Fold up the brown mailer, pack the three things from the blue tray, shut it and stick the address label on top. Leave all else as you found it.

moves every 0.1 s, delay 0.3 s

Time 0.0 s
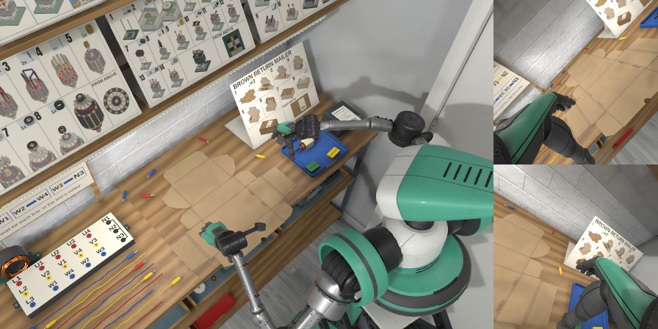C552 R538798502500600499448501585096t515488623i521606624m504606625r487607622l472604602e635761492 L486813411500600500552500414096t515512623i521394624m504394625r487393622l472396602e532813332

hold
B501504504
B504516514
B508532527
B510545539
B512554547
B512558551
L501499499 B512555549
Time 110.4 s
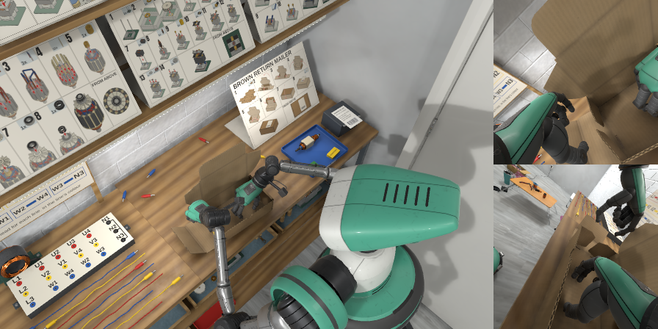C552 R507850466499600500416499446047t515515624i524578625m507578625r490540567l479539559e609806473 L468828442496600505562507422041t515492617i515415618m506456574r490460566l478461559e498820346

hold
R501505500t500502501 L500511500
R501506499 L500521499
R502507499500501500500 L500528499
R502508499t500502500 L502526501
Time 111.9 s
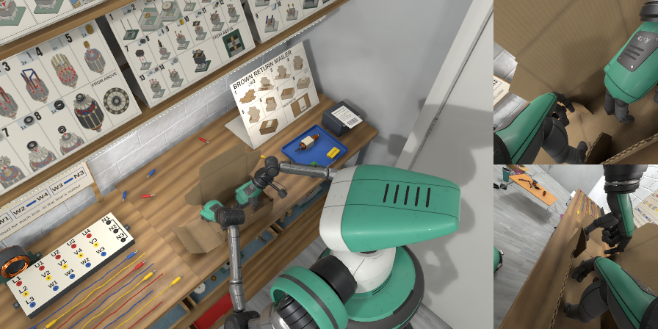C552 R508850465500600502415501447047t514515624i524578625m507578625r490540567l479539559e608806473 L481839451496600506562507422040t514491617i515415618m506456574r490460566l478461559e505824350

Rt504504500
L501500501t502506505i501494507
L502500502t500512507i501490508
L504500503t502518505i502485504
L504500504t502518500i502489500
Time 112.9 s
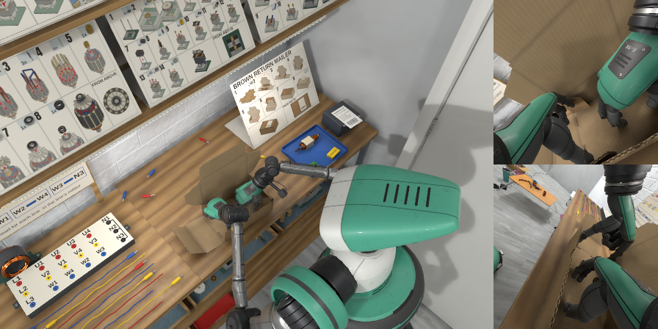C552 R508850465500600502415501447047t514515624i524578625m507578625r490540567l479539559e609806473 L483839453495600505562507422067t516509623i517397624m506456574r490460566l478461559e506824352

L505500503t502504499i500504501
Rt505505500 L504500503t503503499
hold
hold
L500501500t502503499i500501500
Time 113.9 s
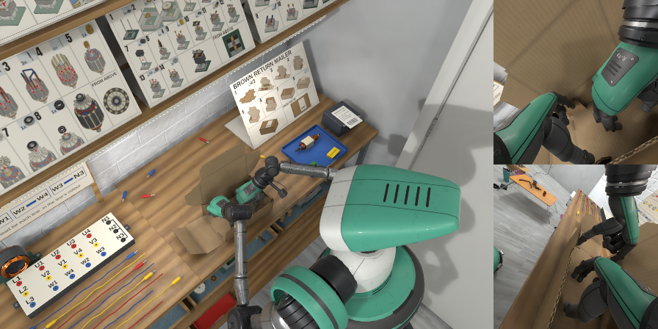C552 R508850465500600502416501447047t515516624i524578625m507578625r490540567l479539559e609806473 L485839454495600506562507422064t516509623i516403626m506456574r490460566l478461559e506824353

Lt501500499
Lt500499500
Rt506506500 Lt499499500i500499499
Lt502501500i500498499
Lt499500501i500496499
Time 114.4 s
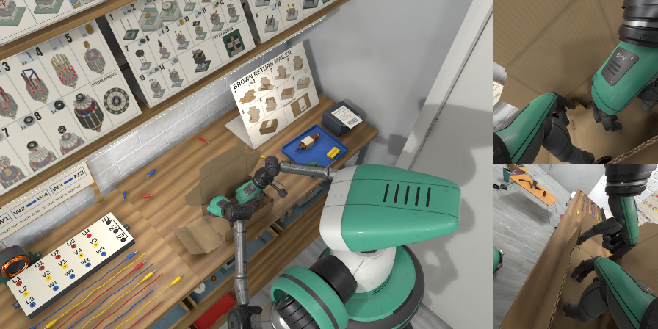C552 R508850465500600502415501447047t515516624i524578625m507578625r490540567l479539559e609806473 L485839454496600505562507422063t517508622i515405627m506456574r490460566l478461559e506824353

Lt500501500i500496499
Ri499498500 Lt502500500
Lt503501499
hold
Li500499500
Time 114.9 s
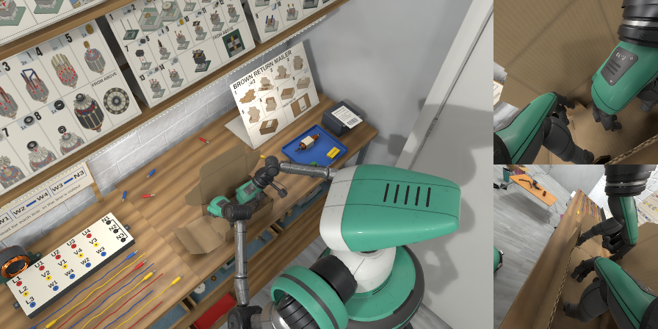C552 R508850466500600502415501447047t515516624i524578625m507578625r490540567l479539559e609806473 L485839454496600505562507422062t516507623i515402626m506456574r490460566l478461559e507824353

hold
Li500499500
Li500501500
Ri500499501
hold
Li500499500
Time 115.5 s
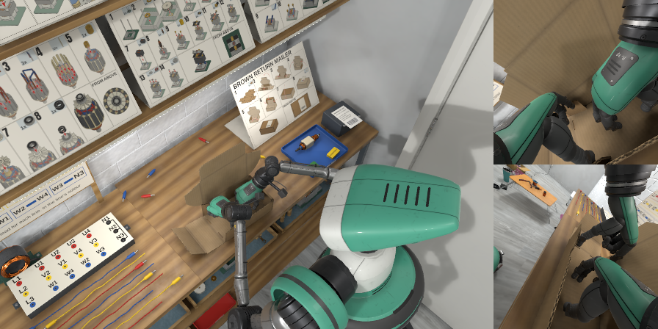C552 R508850466500600502416501447046t515516624i523577625m507578625r490540567l479539559e609806473 L485839454496600506562507422062t519506623i515402626m506456574r490460566l478461559e506824353

Rt504505500
Ri500501500 Li500499500
Rt503504500
Rt502503500
Ri500501499
R501508499499500500500
Rt501502500
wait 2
Rt500502500 Li501499500
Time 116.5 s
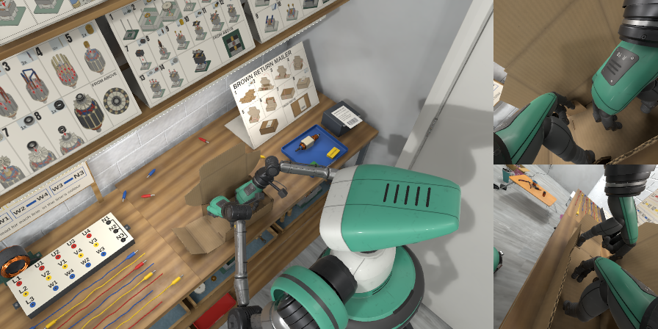C552 R508850465500600501415501447045t517517624i523577625m507578625r490540567l479539559e609806473 L485839454496600505562507422061t519506623i515403626m506456574r490460566l478461559e506824353

Rt500501500
Li501498500
hold
Rt499501500 Li500498499
Rt499501501
Rt499500501 Li499498499
L500500500
L501500499t500503500
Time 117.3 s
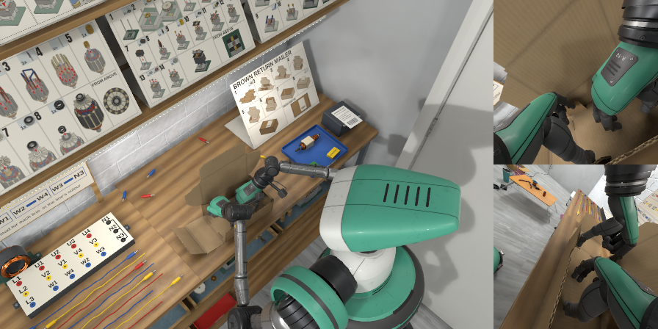C552 R508850465500600501415501447045t516517624i523578625m507578625r490540567l479539559e608806473 L485839454496600505562507422061t519506623i516402626m506456574r490460566l478461559e506824353

Rt499500500 L502501498
R502508500 L502501498i500499500
Rt498500500 L500501500i500501500
L497501503
L495501506
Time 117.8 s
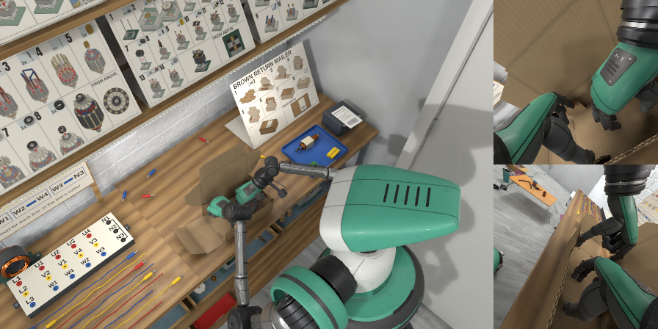C552 R507850465500600501415501447046t516517625i523578625m507578625r490540567l479539559e608806473 L485839454496600506562507422062t518506623i515401625m506456574r490460566l478461559e507824353

Rt499499500 L494500508
L496500506i501500500
hold
hold
L499500501
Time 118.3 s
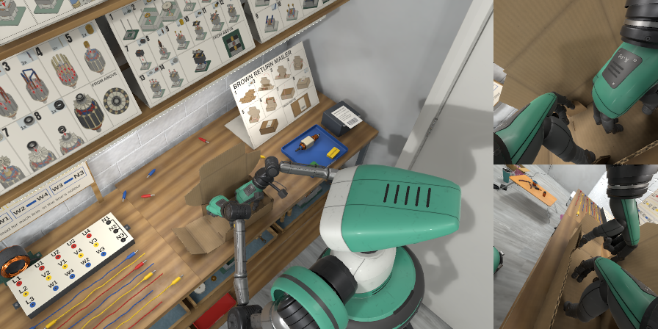C552 R508850465500600501415501447046t515517624i523578625m507578625r490540567l479539559e609807473 L484839455496600505562507422063t519508623i515404626m506456574r490460566l478461559e506824354

L499501500t497488502i499507501
L498501499t497486499i499511493
Rt499498500 L497501497t497484491i499510491
Rt499498501 L497501496t499488486i500508486
L497501496t500491485i501508487
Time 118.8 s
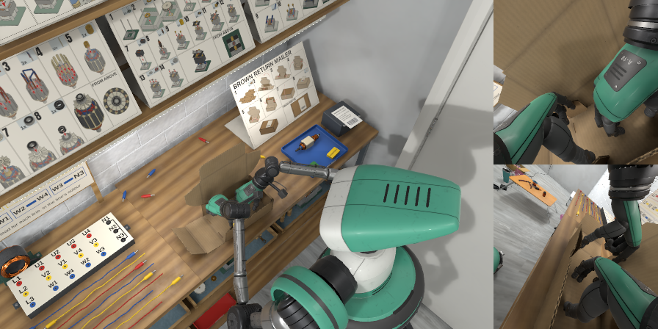C552 R508850465500600501415501447046t515517624i523578625m507578625r490540567l479539559e609807473 L484839456495600506562507422060t518506624i516406626m506456574r490460566l478461559e506824355

L497501496t501491490i501509491
L497501496t501489495i501509496
L497501496t500494498i500503498
L497501496t501487496i502512495m500500498r500500498l501500498
L497501497t502485494i503514493m500500497r500500497
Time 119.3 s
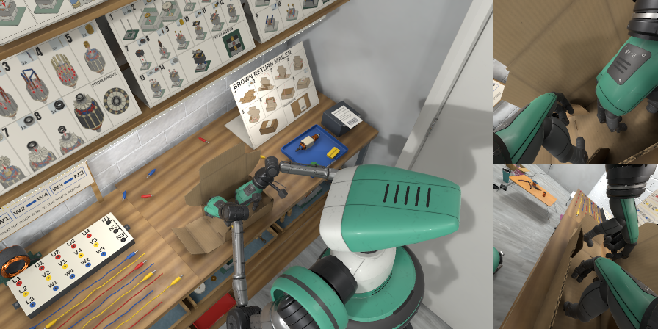C552 R508850465500600501415501447046t515516625i523578625m507578625r490540567l479539559e609807473 L482839454495600506562507422028t516484609i516425609m506456574r490460566l478461559e506824353

Rt499497500 L489500490t501491497i501509497l501499497
L473499479i500503501m500500497r500500497
L462490472t499510504i498491506m500500502r500500502l500500502
L463475473i498489506r500500502l500501503
L475471482500502500500i499492503m500500502
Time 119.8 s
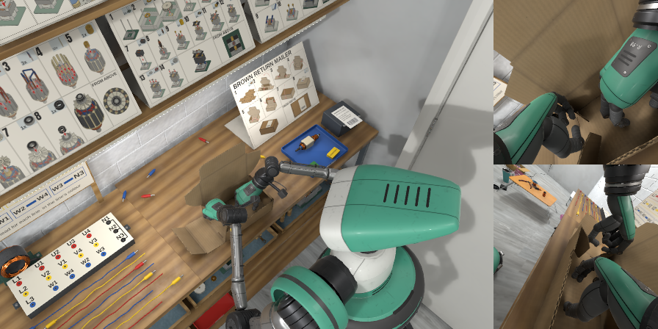C552 R508850465500600501415501447046t515517625i523578625m507578625r490540567l479539559e608807473 L480839451496600506562507422002t518465602i519440602m506456571r490460563l479461557e505824350

L489483492m500500502r500500502
Li500500499
L499501501
hold
R499500501500500500500
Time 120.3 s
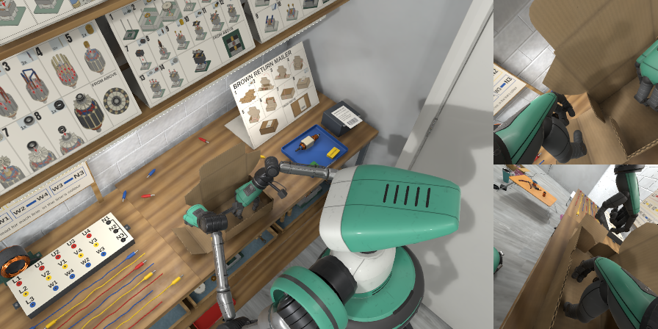C552 R507850465500600501415501447047t515516624i523578625m507578625r490540567l479539559e608807473 L467830440495600506560508421016t517475606i517430608m506456573r490460565l479461559e499821343

L500500501
hold
R501500500t500501500
Rt500501500
hold
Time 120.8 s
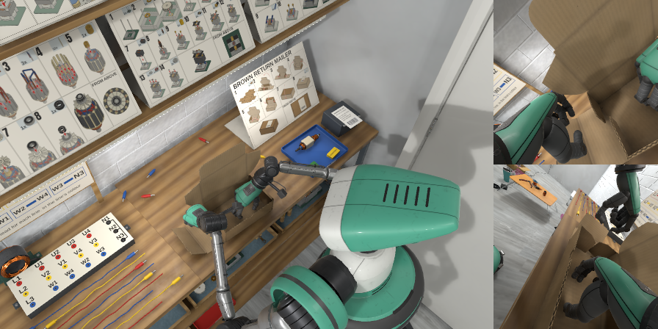C552 R507850465501600502415501447048t514514625i523578625m507578625r490540567l479539559e608806473 L466831440496600506560507421016t517475606i517431607m506457574r490460566l479461559e498821343

R500502500t501501500 L498501498501506500500
R500504500 L494501495501513500500
R500506499 L491501492501518500500
R500508499 L491502492502520500500
Rt501502500 L491502493502521499500
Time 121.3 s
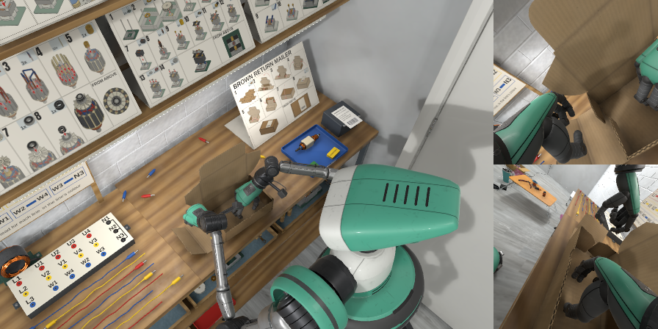C552 R507850465500600501415501447047t514515625i523578625m507578625r490540567l479539559e608807473 L466831440496600506558508419016t517475606i517431607m506457574r490460566l479461559e498821342

L491502494502520499500
R501508501t502503500 L491502494502520500500
Rt502504500 L491502493502520500500
R501508500 L490502493502520499500
Ri500500501 L490502494501520499500
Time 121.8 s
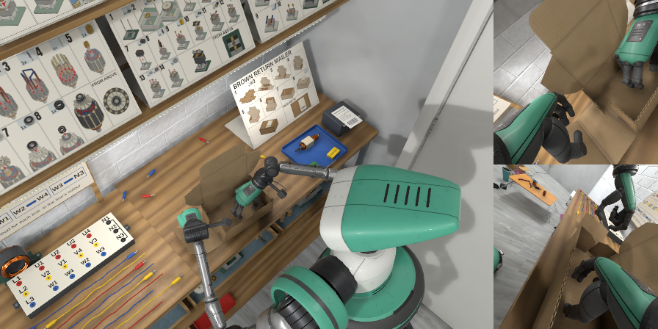C552 R507850465500600502415501447048t514514624i523578625m507578625r490540567l479539559e608807473 L462831436498600510528510405016t517475606i517431607m506457574r490460566l479461559e494817335

Rt502504500 L490502494501520500500
Rt502505500 L491502494502520500500
L491502493502520499500
Rt502506500 L491502493502520499500
L490502494501520500500
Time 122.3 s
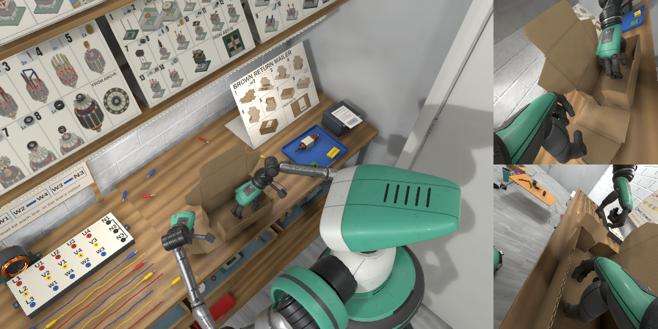C552 R507850465500600501415501447048t515514624i524578625m507578625r490540567l479539559e608807473 L458832433502599512494512401016t517475606i517431607m506457574r490460566l479461559e489813333

L490502494501520500500
L490502494502520500500
Rt502507500 L490502494502520500500
L491502494501520500500
L491502494501520500500
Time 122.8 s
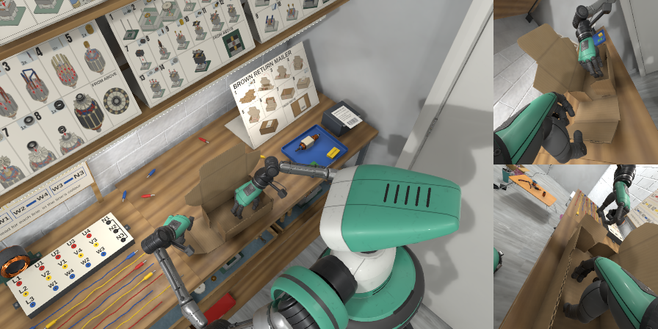C552 R507850465500600501415500447048t515514624i524578626m507578625r490540567l479539559e608807473 L454833429507599513460515409016t517475606i517431607m506457574r490460566l479461559e485809337

Ri500500499 L492513495502514499500
Rt502507499 L495528498503506497500
Rt502508499 L498539500503501496500
L499540500503500497500
L501532502502500498500
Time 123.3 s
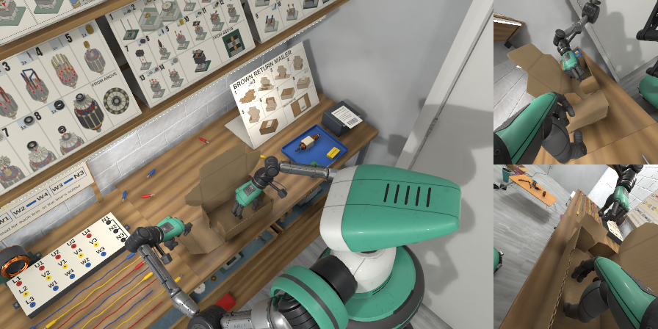C552 R507850465500600501415501447048t515515625i524578626m507578625r490540567l479539559e608807473 L450835426512598514433518428016t517475606i517431607m506457574r490460566l479461559e481804345

Ri500500501 L505520505
L510508510
Rt503508500 L515500513
L518495515499500502500
L519491515497500504500
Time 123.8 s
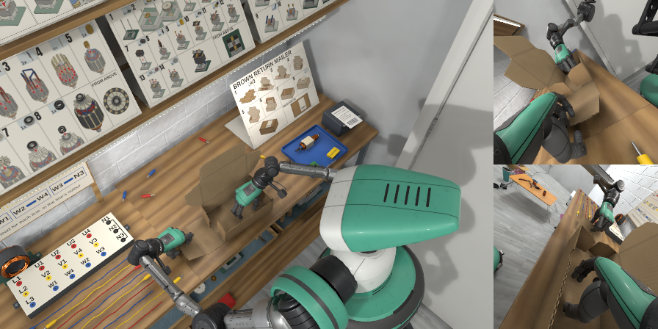C552 R507850465500600502415501447047t515515624i524578625m507578625r490540567l479539559e608807473 L451851426517597518434524429016t517475606i517431607m506457574r490460566l479461559e483807347

Rt502507500 L518484514495500504500
L515475512494500505500
Rt502506500 L514468513
L516465514498500502500
L521467517
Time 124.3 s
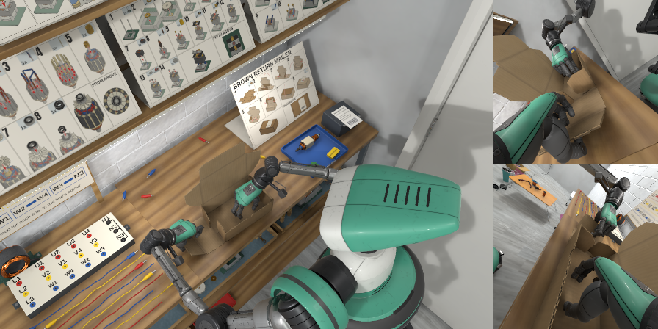C552 R507850465500600501415501447046t515517624i524577626m507578625r490540567l479539559e608807473 L459848433513598514433519429017t517475606i517431607m506457574r490460566l479461559e485809348

L525471520
L529477523500500499500t501498499
L531484525
L514495512
L489506492t501496498r499501499
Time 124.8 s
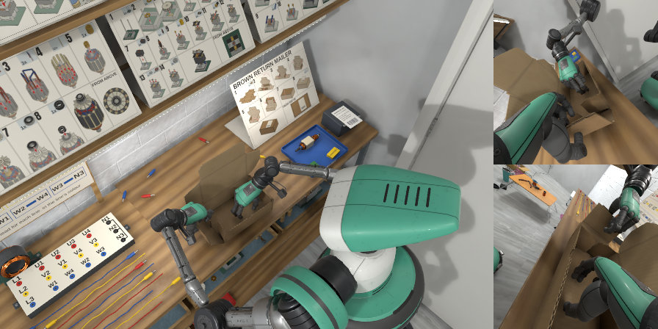C552 R507850465500600502415501447046t515516625i524577626m507578625r490540567l479539559e608806473 L468832440509599510432513428018t517477607i517431607m506457574r490459567l479461559e484807351

Ri499501500 L469511477501499498500
Rt502505500 L463509472502499497500t501496499
L463499472504500496500r500501500
Rt502505499i500501500 L464490473505500495500t500499500r501500500
L469479476507500494500t500501501
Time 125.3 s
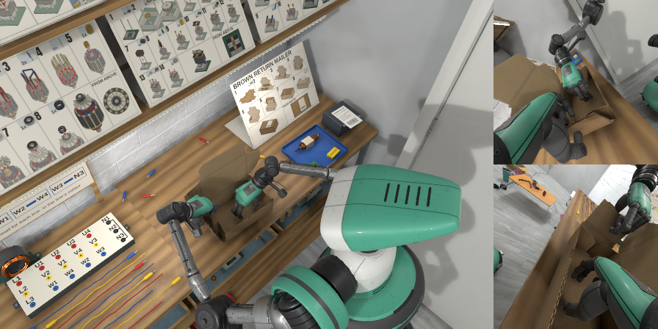C552 R507850465500600502415501447046t515517625i524578626m507578625r490540567l479539559e608807473 L470830442509599510432514428017t517475606i517431607m506457574r490460566l479461559e484807352

Rt502504499 L475470481508500492500t500502501
L484475488506500494500
L492488495
Rt502505500
L499500501
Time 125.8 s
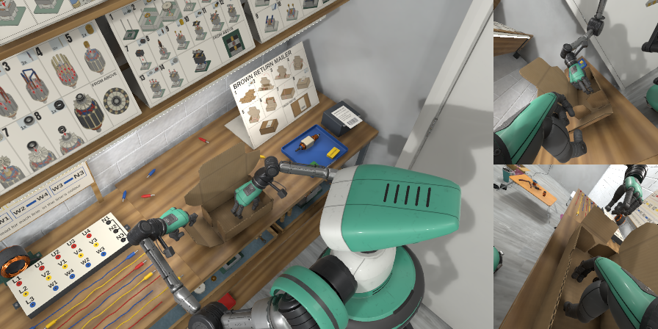C552 R507850465500600501415501447046t515516624i523577625m507578625r490540567l479539559e608807473 L454821429520595522435530430015t517474606i517431607m506457574r490460566l479461559e480803346

hold
Li500500501
Lt500504506i500495508m500500507
Lt501515515i501482516m499495525
Ri500502500 Lt501526517i502471516m499470545
Lt498531510i504470507m500448542
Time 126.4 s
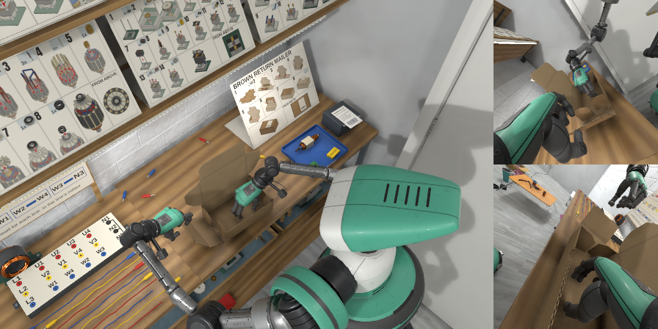C552 R507850465500600501415501447046t515516624i523577625m507578625r490540567l479539559e608807473 L453819428521595523435531430016t518475607i517430608m506457574r490460566l479461559e480802346

Rt502504501 Lt497524502i504485501m501448525
Lt497513499i505493499m501463507
Lm501482500
Ri500499500
L498500499501501499500t500491501i500508501m500506500
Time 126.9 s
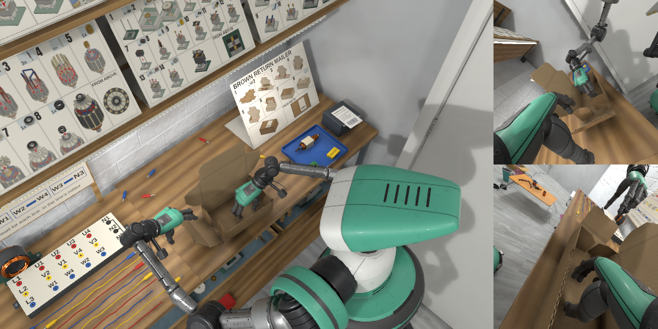C552 R507850465500600502415501447046t515516624i524578625m507578625r490540567l479539559e608807473 L453819428521595523435531430093t516509623i521396624m506406625r490460566l479461559e480802346

L496499493502501497500t500488501i500512501m500513500
L493498487504500496500t500488501i500512500
Ri500499500 L491498484505500496500t500488500i500511500m500512500
L491499484505501495500t500487500i500512500m500512500
Ri500499500 L492503486504501495500t500491500i500506500m500508500
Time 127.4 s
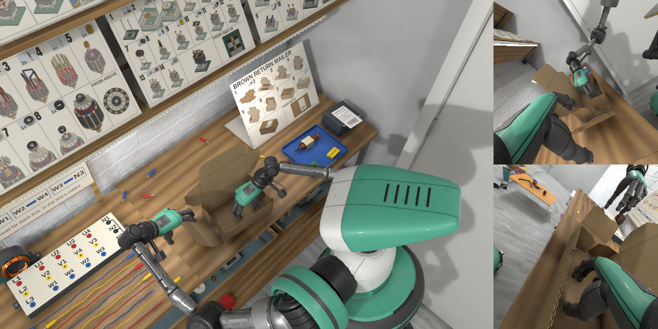C552 R507850465501600502415502447046t515516625i524578625m507578625r490540567l479539559e608806473 L452819425524594525436535432080t515501624i523406625m506406625r490460566l479461559e480803345

Rt502503499 L493509488504501496500t500487500i500507500m500506500r500500499l500500499
Ri500499500 L495514491503501497500t500498500i500502500m500502500r499500500l500500501
L497517494502500497500t500494500i500504500m500504500l501500500
L498519498501500498500t501480497i499512499m500512498r500499498l500500498
L499520500501500499500t500501500i500501500m500501500r500500501l501500500
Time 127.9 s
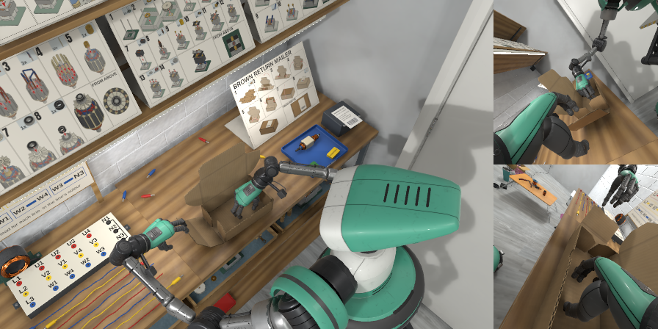C552 R507850465501600502415501447047t515516625i524578625m507578625r490540567l479539559e608806473 L449820419530590532437544436054t515486624i523417625m506417625r490460565l479461559e480803342

L499520501501500499500m500498500r500500501l500500501
Ri501499501 L500520501i501495500
L500519501
L503517504501500499500
L515511513
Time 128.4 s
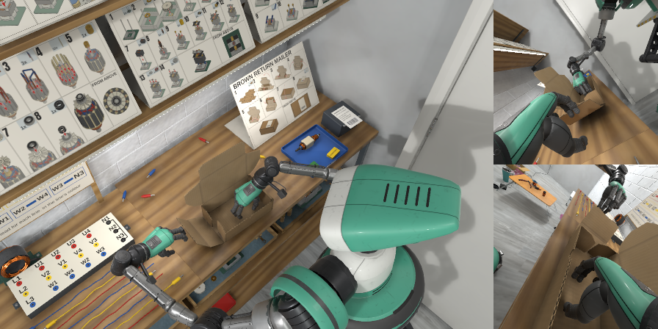C552 R507850465500600501415501447047t515516624i524578625m507578625r490540567l479539559e608807473 L448830418533588534439547437048t515484624i523420625m506420625r490460566l479461560e482805342

Rt501505501 L525504521502500498500
L528492523502500498500
L524484521503500497500
Ri499500499 L524482521503500497500
L527486522503500496500
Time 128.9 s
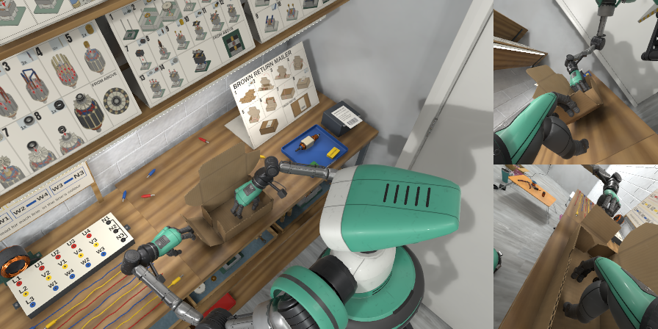C552 R507850465499600501415500447046t516516624i524577626m507578625r490540567l479539559e608807473 L455835424535587536440550438052t515487624i524420625m506419625r490460566l479461560e485809343

L529490524503500496500e509509505
L529495525504500496500e510509506
Rt501503499 L528500525504500496500
L525503521503500497500i500499501
L515503513i500498501
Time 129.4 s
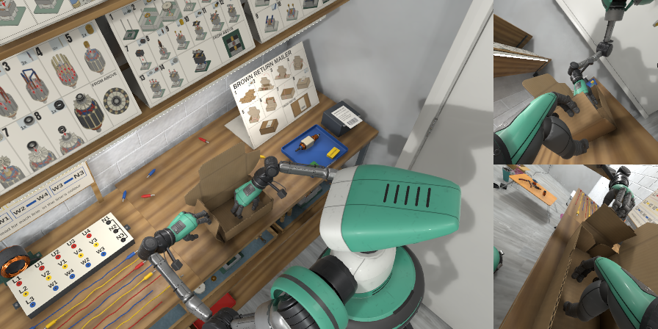C552 R507850465501600502415502447046t515517625i523577625m507578625r490540567l479539559e608807473 L470827436540582541443557441052t515487624i524421625m506419625r490460566l479461560e490814346

hold
Rt501503500i501501501
hold
Lt500499500i500501500m500501501
L500503503500500499500t500495500i500505500m500505501
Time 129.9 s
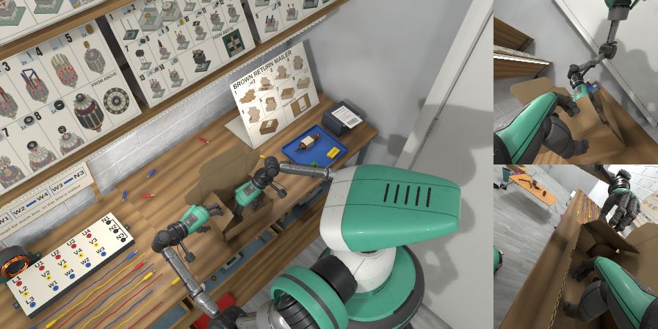C552 R507850465500600502415501447046t515516624i523577625m507578625r490540567l479539559e608807473 L477828442542580543444560443052t515487624i524420626m506419625r490460566l479461560e494817348

L502508506501500499500m500505500
Ri500502500 L503511508t500495500i500506500m500506500
L504512508i500503499m500502499
Rt501503501 L506510508499500501500t500490499i499507499m500506499r500500498l500500498
L508509509498500502500t501481496i499511498m500509497r500500497l501500497
L505512506497500502500t500501500i500500501m500500501r500500499l500500499
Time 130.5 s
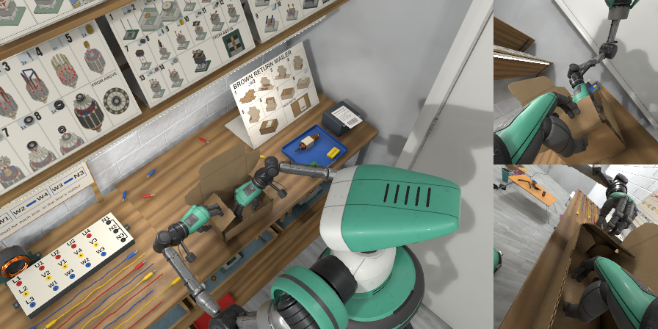C552 R507850465500600501415500447046t515516624i524577626m507578625r490540567l479539559e608807473 L478830444543579544445561443043t515482624i524423626m506424625r490460566l479461560e494817349

L502519503498500502500i500497501r500500501l500500501
L502524502498500501500t500507501i500495500r500500502
L501522502t500505501i500497500m500498501
L500517502498500502500
L500515501496500504500t500501500m500501499
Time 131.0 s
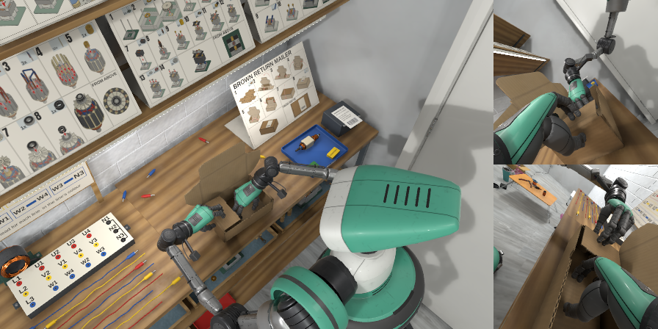C552 R507850465500600502415501447047t515515625i524578625m507578625r490540567l479539559e608807473 L480836446540581542443558442036t515478624i524428626m506427625r490460565l478461558e495818351

Rt501503499 L501513501494500506500t500499500
L502515502491500507500t500498500i500501499m500502499
L502515502492500505500i500502499m500503499
Rt502503500i501500500 L501514501494500502500t500498500
Lm500503500
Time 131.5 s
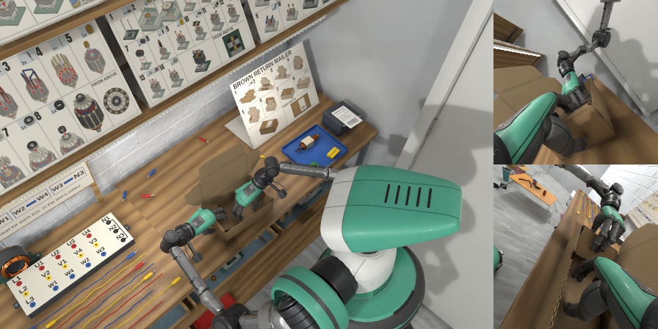C552 R507850465500600502415501447047t514516624i524579625m507578625r490540567l479539559e608807473 L481842446535586538439552439043t515482625i524424626m506424625r490459565l478461559e496818351

Rt503503500i501499500
Lr500501503
hold
L501512500495500500500t500494500i500504501m500501500
Ri500499500 L500509500490500504500
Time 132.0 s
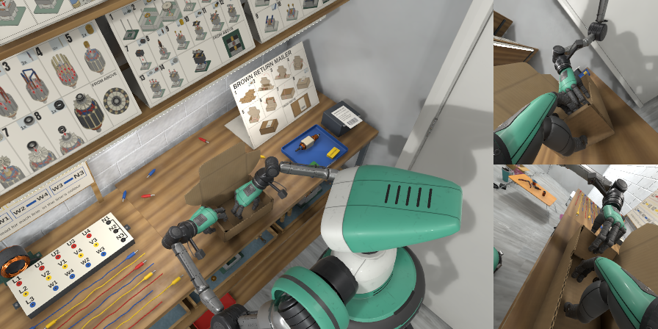C552 R507850465500600502415501447047t514516624i524579625m507578625r490540567l479539559e608807473 L481842447530589535437546437040t515481625i524426625m506426625r490459564l478461559e495818350

L500506499487500507500
Ri500498500 L499503499486500509500t501493498i500503499m500504499r500501502
Rt503504501 L499501499486500510500t502478493i499511497m499512496r500500499l501500498
Ri499498501 L499498499486500510500t504465485i498519494m499519493r500500497
Rt503504501 L499497499489500508500t504465483i498519494m499519492l501499497
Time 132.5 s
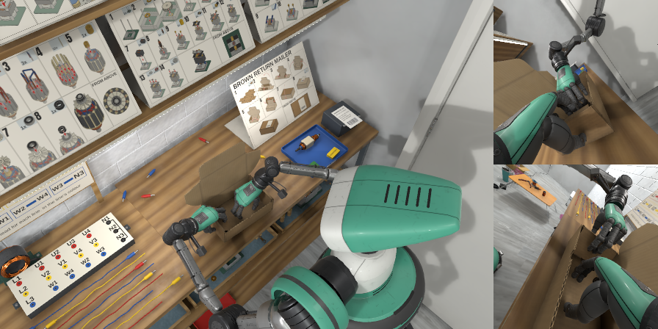C552 R507850465500600502415501447047t514515624i524578625m507578625r490540567l479539559e608807473 L480842446524593528435537434034t515476625i524428626m507426626r490460564l478461559e493817350

Lt505467483i498515495m500515494r500500497
Ri499500500 L500497500498500502500t505467483i498515495m500515495r500500497l501499498
Lt505466482i498515495m499515495l500500498
L500498501500500500500t505465481i498515495m499515495r500499497l500500498
Rt503504499 Lt505464480i498515495m499516494l500500498
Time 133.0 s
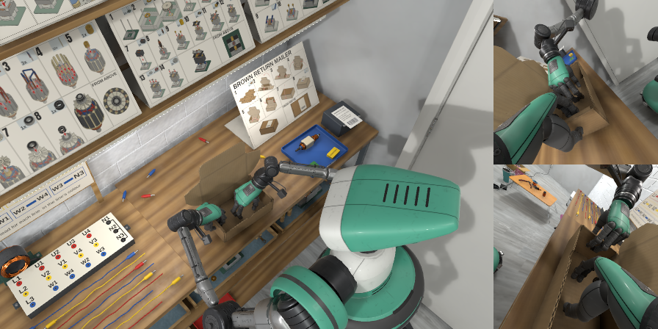C552 R507850465500600501415501447047t515515625i524577626m507578625r490540567l479539559e608807473 L479842445510599511431515429011t515464622i523439623m506437622r490459561l479460556e490813352

Ri499500499 Lt505463479i499514495r500499497l500499498
Lt505463479i499513495m499514494l500499498
Ri500501500 Lr500499498l500499498
Rt502505500i500501500
Li498514494l500499499
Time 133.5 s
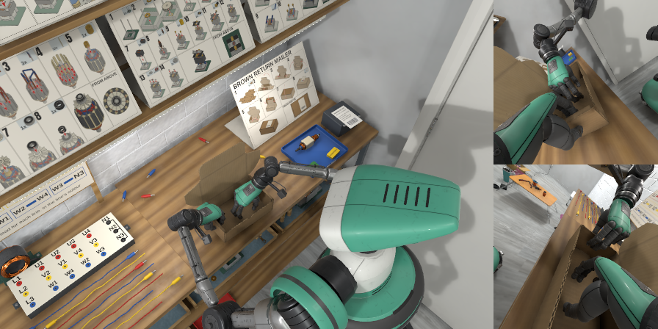C552 R507850465500600501416501447047t515515624i523577625m507578625r490540567l479539559e608807473 L479842444509599510431514429004t515461622i522444623m507442623r490458558l478460553e490813351

hold
hold
Rt502505500i501501500
hold
Ri501501501
hold
Rt501506500
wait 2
Ri500502500 L501503501
L501508501499500500500
